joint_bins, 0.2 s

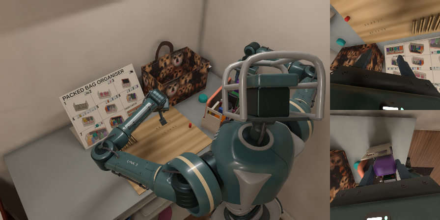R joints 88 74 -88 85 90 -89 -97, 455 -477 193, 1 2 -100, -95 -31 -2, 57. L joints 77 30 -78 105 59 -78 48, 522 41 212, 45 -22 -86, 44 90 0, 71. Torso joints 434. Base. Camera -213 490 1102, 58 -40 -72, -56 -83 1

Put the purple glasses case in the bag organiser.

123 128 127 128 127 134 128 110 128 128 128 128 128 128 128 165 128 128 128 128
